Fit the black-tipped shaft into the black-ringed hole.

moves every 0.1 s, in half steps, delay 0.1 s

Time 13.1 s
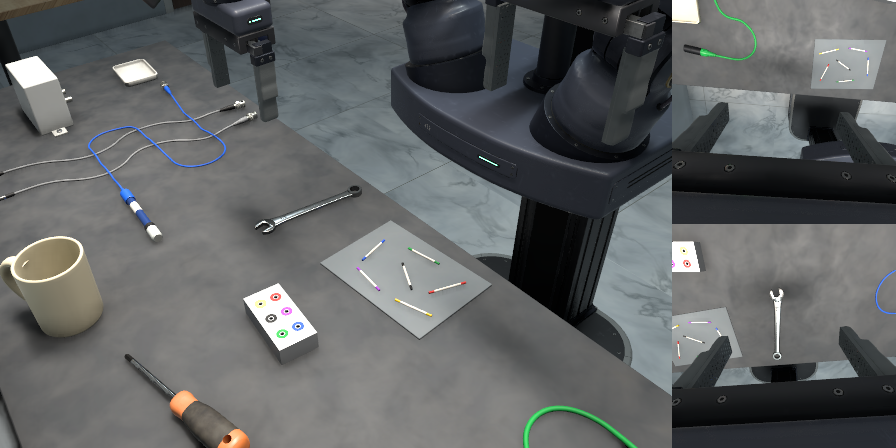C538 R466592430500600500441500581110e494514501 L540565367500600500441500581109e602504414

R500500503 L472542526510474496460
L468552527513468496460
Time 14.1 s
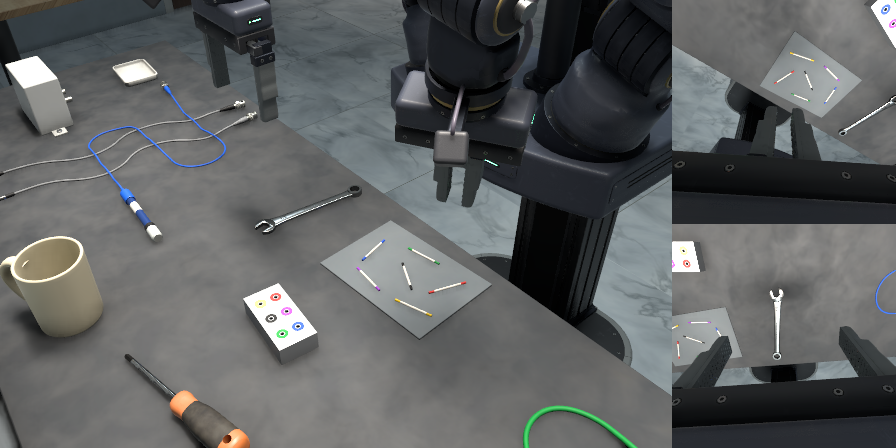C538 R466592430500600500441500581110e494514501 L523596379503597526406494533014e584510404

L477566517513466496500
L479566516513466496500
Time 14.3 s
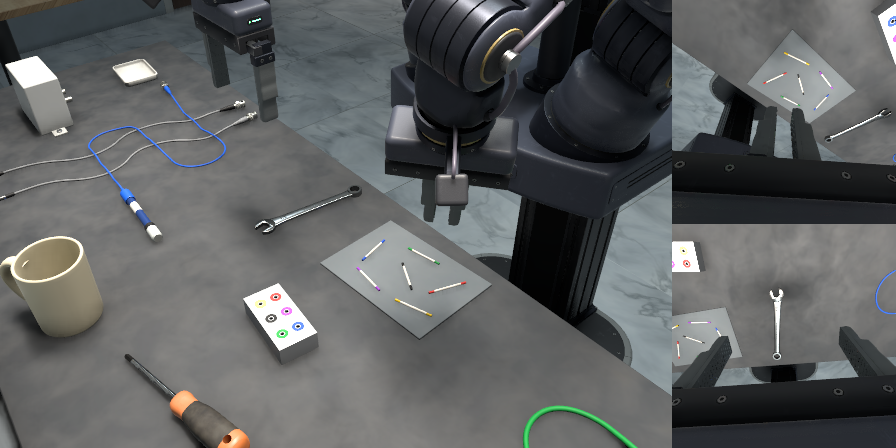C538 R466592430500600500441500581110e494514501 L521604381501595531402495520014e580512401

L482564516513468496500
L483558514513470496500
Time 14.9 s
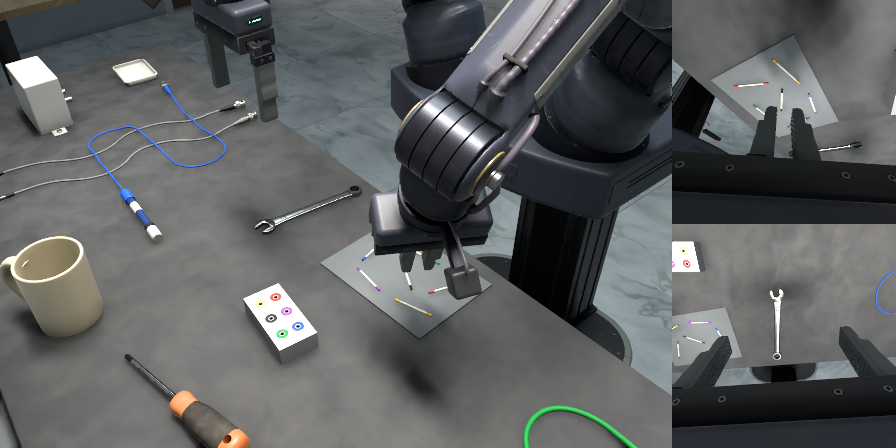C538 R466592430500600500441500581110e494514501 L515622384495590542401500488014e570520394

L499510504501494501500
L500502503
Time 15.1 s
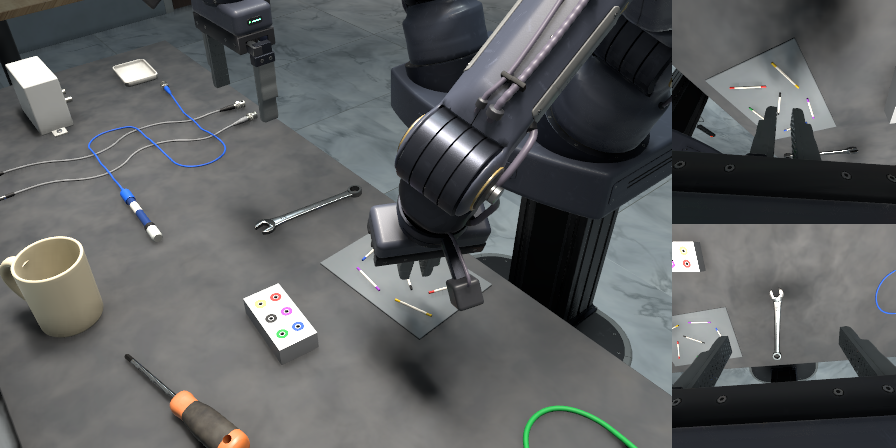C538 R466592430500600500441500581110e494514501 L515625384493590543401500484014e569521392

L501498501500500500500
hold
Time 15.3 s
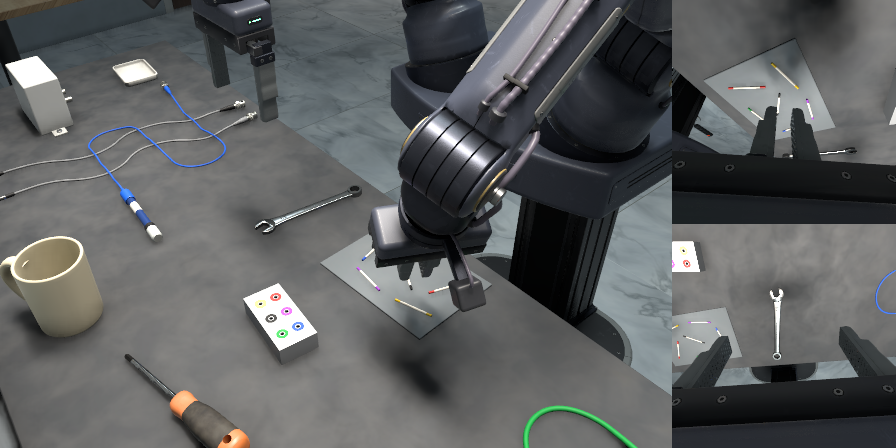C538 R466592430500600500441500581110e494514501 L515625384493590543401500484014e569521392

hold
L501506513503500500500
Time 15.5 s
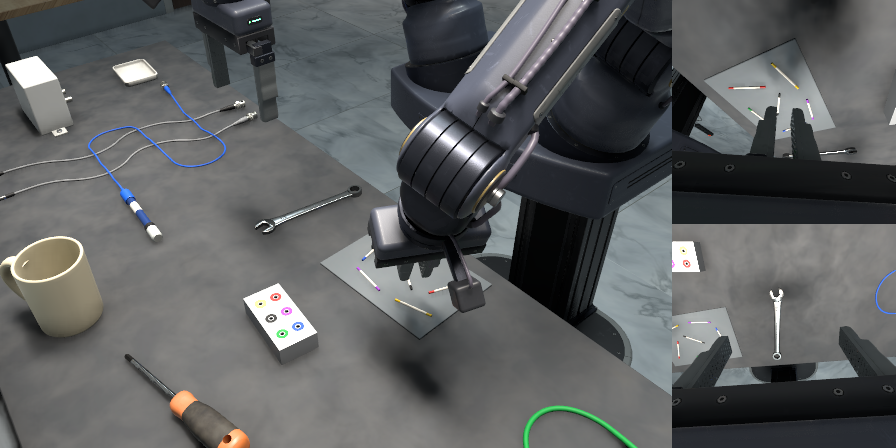C538 R466592430500600500441500581110e494514501 L515625384493590543401500484014e569521392

L500518531508500503500
L499530541511500503500
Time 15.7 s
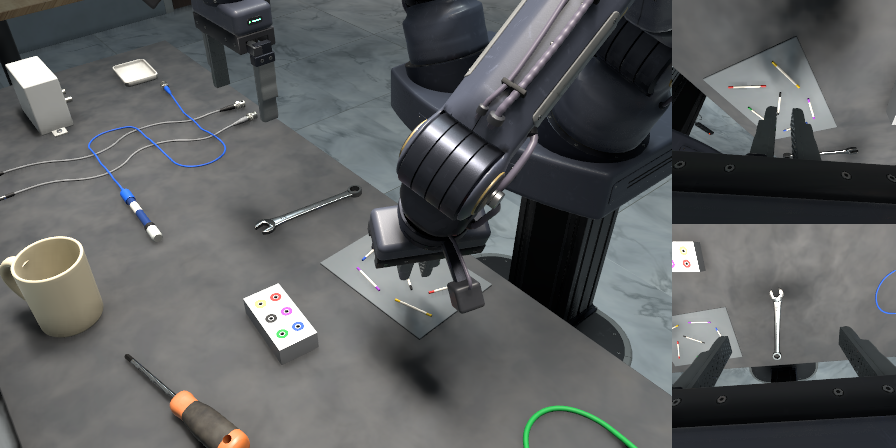C538 R466592430500600500441500581110e494514501 L515626386493589545401500484014e569522392

L500534540513502501500
L502536533513502501500
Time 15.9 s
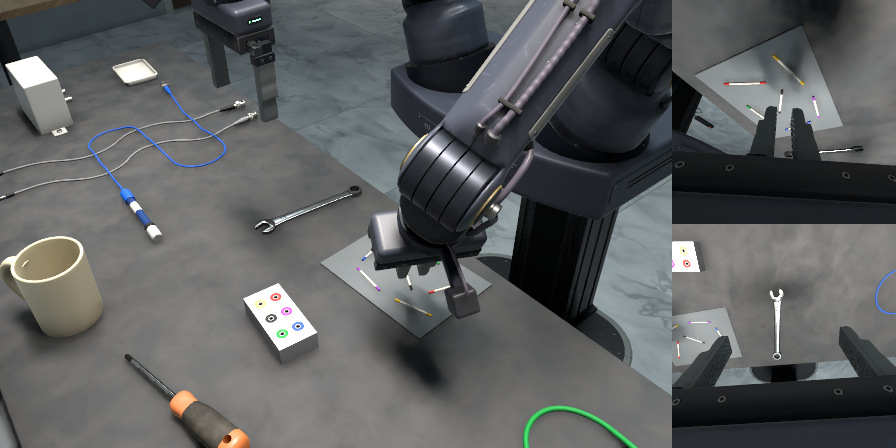C538 R466592430500600500441500581110e494514501 L515630391492587549401500485014e568523391

L501534524511500503500
L501530516508500503500
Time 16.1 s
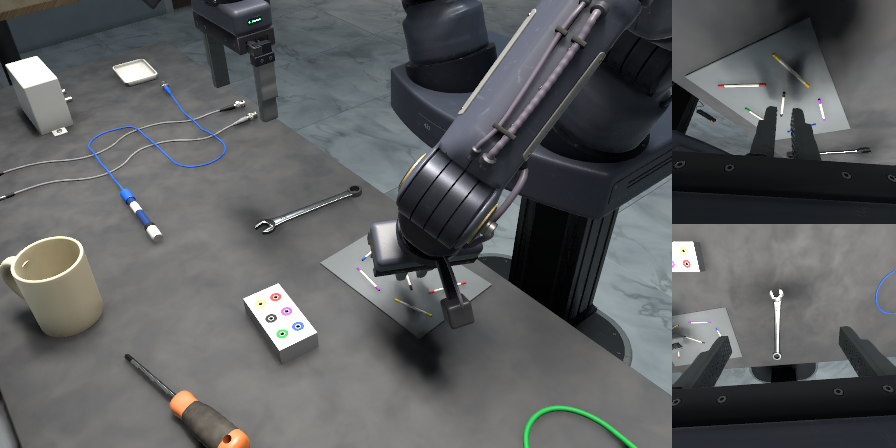C538 R466592430500600500441500581110e494514501 L515634394492584553401500485014e566526389

L500522508507500501500
L500510503
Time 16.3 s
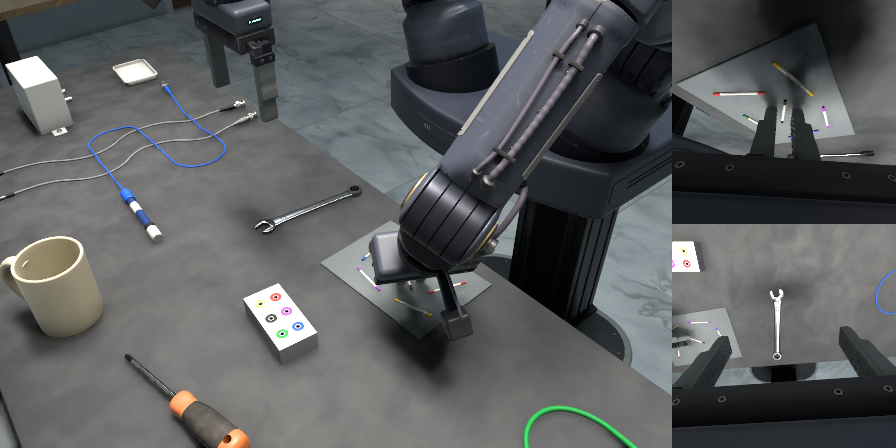C538 R466592430500600500441500581110e494514501 L515638395491582557401500485014e565530386

hold
L501502501499500501486
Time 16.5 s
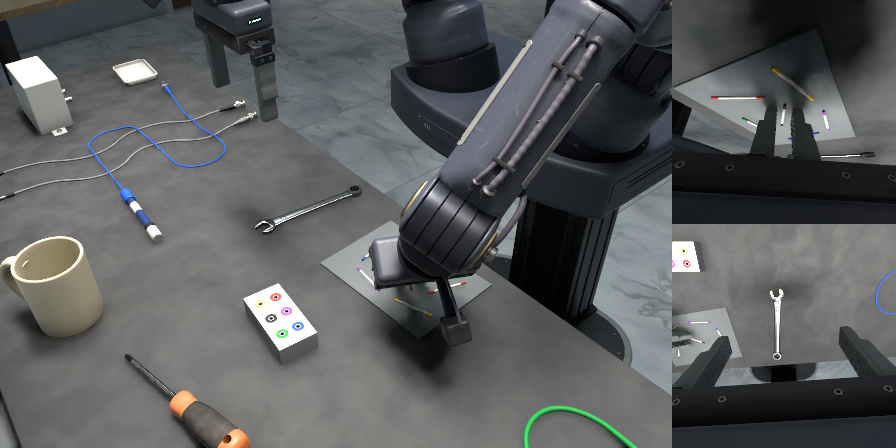C538 R466592430500600500441500581110e494514501 L515638395491582557401500485014e565530386

hold
hold
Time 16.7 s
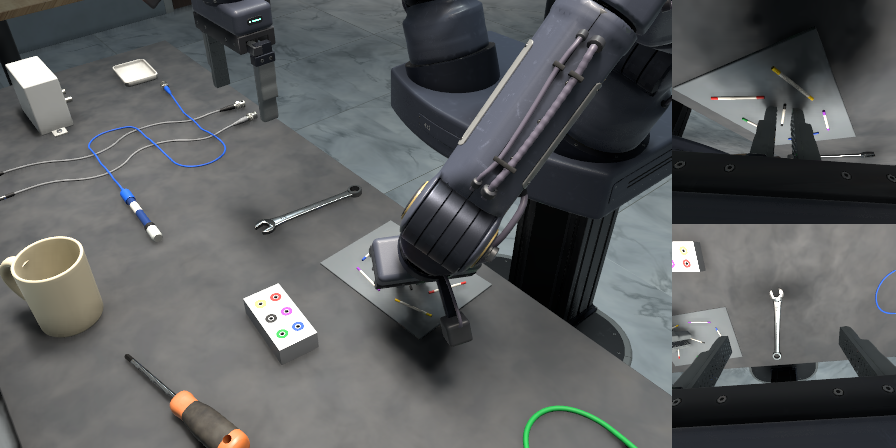C538 R466592430500600500441500581110e494514501 L515638395491582557401499485014e565530386

hold
L499502501499500499500
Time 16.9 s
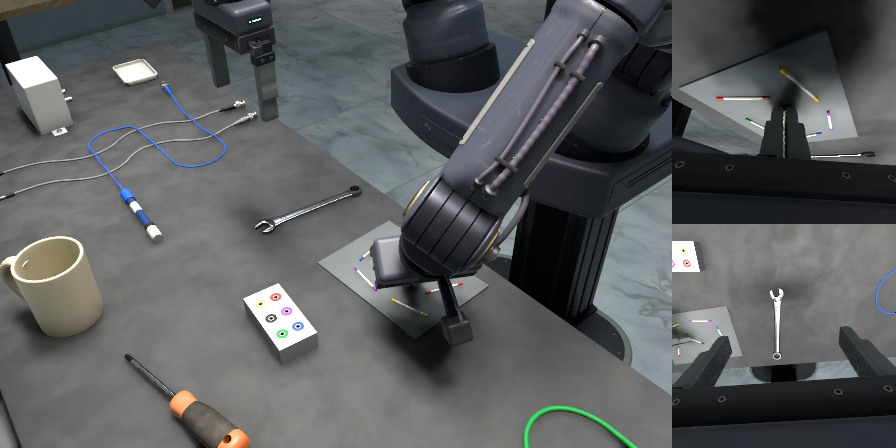C538 R466592430500600500441500581110e494514501 L515638395491582557401499485002e565530386

hold
hold
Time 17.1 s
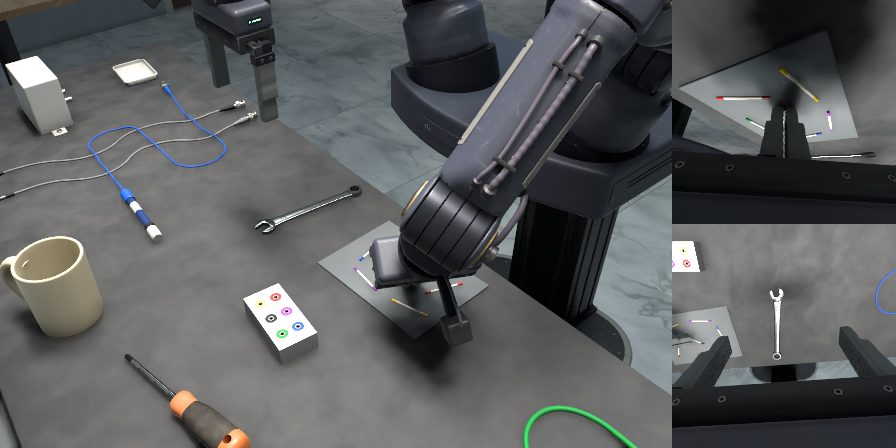C538 R466592430500600500441500581110e494514501 L515638395492582557401500485002e565530386

L497488500492506506500
L493474499483512511500
